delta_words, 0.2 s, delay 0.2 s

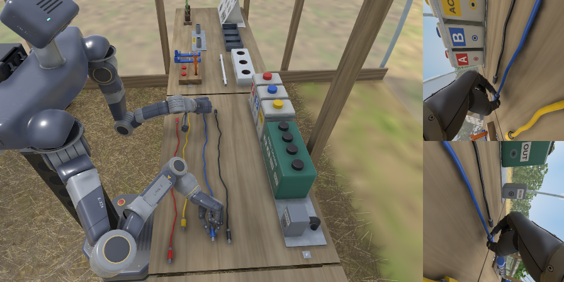R 4 814 373, 6 68 -73, 100 0 8, 3, tips 15 34 124, 16 59 125, 7 44 69, -10 40 61, -21 40 55. L -39 815 991, -4 68 73, -100 0 -6, 2, tips 15 -34 124, 16 -60 125, 6 -44 69, -10 -41 61, -21 -40 55. Base. Camera 845, 0 72 69, 100 0 0

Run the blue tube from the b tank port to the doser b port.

R right 24 up 41 away 24 tipnear 2 ccw 14 tipright 3 close 3t502518494i503484494m500500496r500501496l500501497 L right 28 up 42 near 2 tipaway 2 cw 14 tipright 2 close 2t501490497i501509497m500500495r500499497l500500498 B500500500
